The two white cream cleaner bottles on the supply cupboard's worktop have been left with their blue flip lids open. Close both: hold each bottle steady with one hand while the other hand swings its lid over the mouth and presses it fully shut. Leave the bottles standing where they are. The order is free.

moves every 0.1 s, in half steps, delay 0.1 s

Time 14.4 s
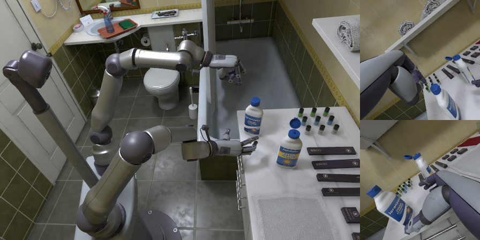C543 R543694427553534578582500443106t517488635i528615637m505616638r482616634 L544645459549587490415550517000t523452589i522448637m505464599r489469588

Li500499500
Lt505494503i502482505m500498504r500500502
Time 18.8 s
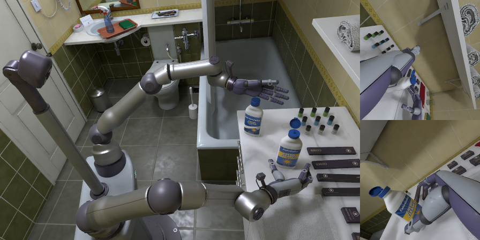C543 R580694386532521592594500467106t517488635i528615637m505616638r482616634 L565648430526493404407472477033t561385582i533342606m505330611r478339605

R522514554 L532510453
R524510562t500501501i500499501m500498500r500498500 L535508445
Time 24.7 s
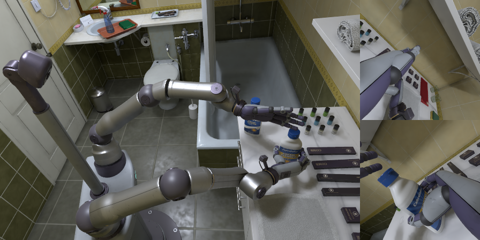C543 R587698404532521592594500467077t517504637i527596638m505597638r484597634 L564650392526509404405484473033t561385582i533342606m506330611r478338605

R496500487t500499500i500502500m500503500r500503500 L481462503493500504500
R491500473t500495500i501506500m500506500r499506500 L479462506491500504500
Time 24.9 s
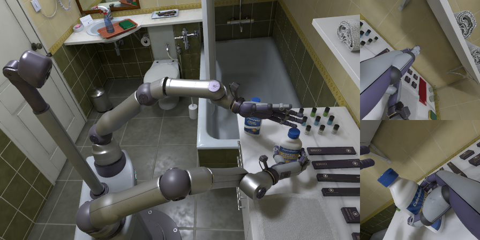C543 R587698403532521592594500467079t517503637i527598638m505599638r484598634 L562646393526507404405482473033t561385582i533342606m505330611r478339606

R485498456t500490500i501511500m500510500r499511500 L474466506489500505500
R480496445t500488499i501511500m500514500r499514500 L470468508488500504500
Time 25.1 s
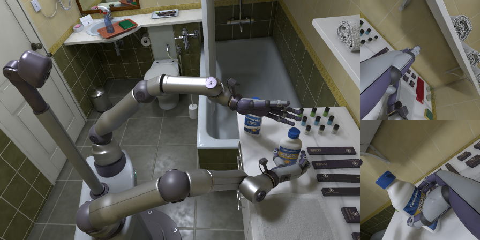C543 R585697399532521592594500467089t517498637i527603638m505604638r483604634 L560642393526503404406479474033t561385582i533342606m506330611r478339606

R477494435t500489499i501508500m500512500r499512500 L468470507488500504500
R475492432i500504500 L466474508487500504500
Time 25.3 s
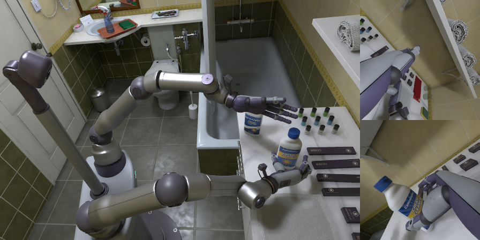C543 R583697392532521592594500467105t516490636i528610638m506613638r483613634 L556639394526499403406477475033t561385582i533342606m506330611r478339606

R474490426i500505499 L466476508488502504500
R475488427 L470480508493502504500
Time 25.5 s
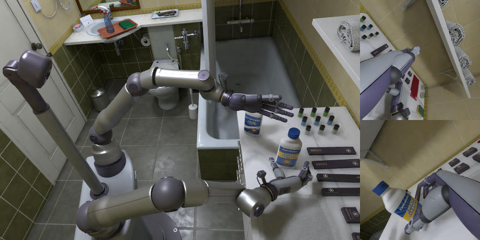C543 R580696384532521592594500467106t516487636i528612638m505616638r482616634 L552636395526495404406474476033t561385582i533342606m506330611r478339606

R479488444 L476486505495500503500
R486490462 L481490503
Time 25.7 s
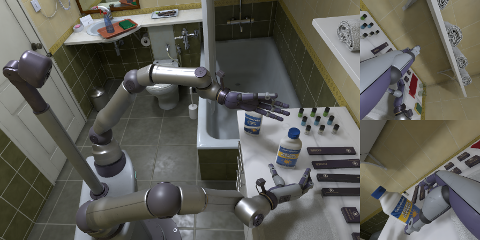C543 R578694377532521592594500467106t516487635i528615637m505616638r482616634 L550634395526493404407473477033t561385582i533342606m505330611r478339606

R495496480 L490494503498500501500
hold
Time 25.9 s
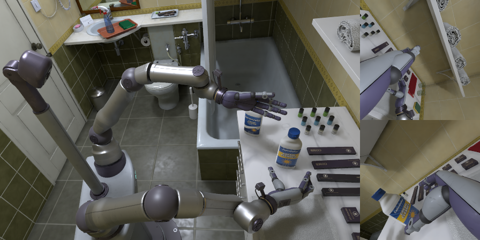C543 R577694375532521592594500467106t516487635i528615637m506616638r482616634 L548633396526493404407472477033t561385582i533342606m505330611r478339606

R501500502
hold
